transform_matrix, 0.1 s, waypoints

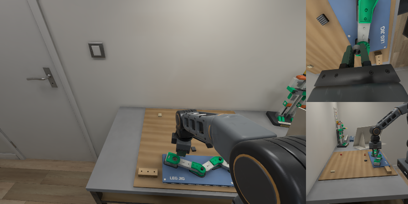R 417 73 96, 0 0 -100, -99 12 0, 19. Base. Camera 28 173 622, 82 6 -57, 7 -100 0
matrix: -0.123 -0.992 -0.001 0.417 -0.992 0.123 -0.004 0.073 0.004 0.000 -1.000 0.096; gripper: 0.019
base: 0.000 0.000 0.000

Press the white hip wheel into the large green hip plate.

matrix: -0.019 -1.000 -0.002 0.410 -1.000 0.019 0.003 0.086 -0.003 0.002 -1.000 0.093; gripper: 0.000
base: 0.000 0.000 0.001
